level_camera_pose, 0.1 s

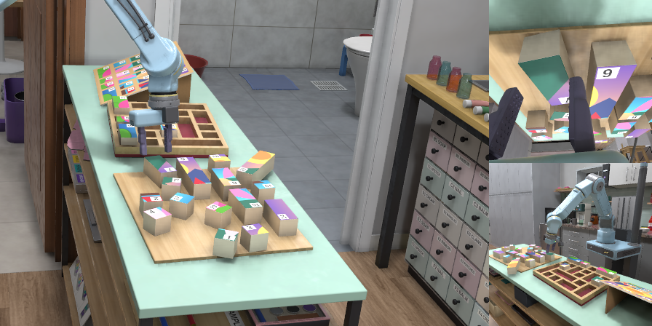R -110 689 1701, 12 97 -21, 87 0 49, 49. Base. Camera 763, 4 39 92, 100 -10 0
R472672675512597479587500549049 B500500500

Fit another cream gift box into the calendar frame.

R472673675
